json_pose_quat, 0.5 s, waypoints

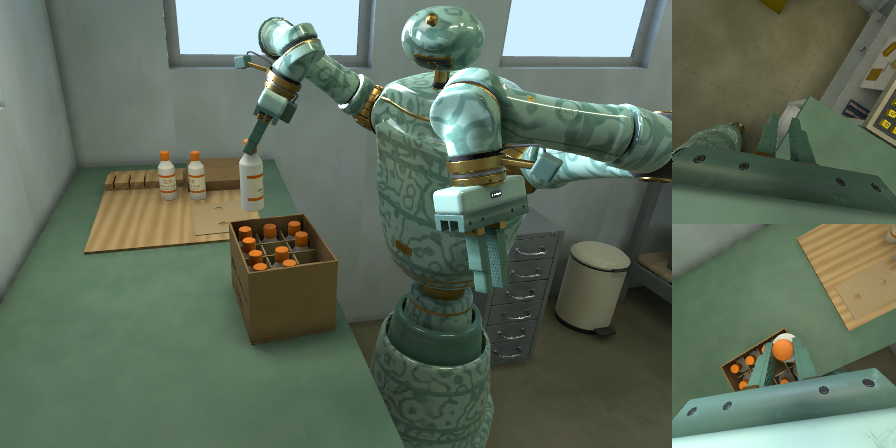R 520 -72 322, 38 -25 -89, -54 -84 1, 25. L 457 487 294, -1 35 -94, 100 0 -1, 16. Base. Camera 919 825 617, -51 -75 -43, -84 55 4
{"right": {"position": [0.520, -0.072, 0.322], "rotation": [0.068, 0.933, -0.272, 0.224], "gripper": 0.025}, "left": {"position": [0.457, 0.487, 0.294], "rotation": [0.130, -0.697, -0.695, -0.122], "gripper": 0.016}, "base": [0.000, 0.000, 0.000]}

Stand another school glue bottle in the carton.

{"right": {"position": [0.502, 0.000, 0.314], "rotation": [0.061, 0.941, -0.244, 0.229], "gripper": 0.000}}
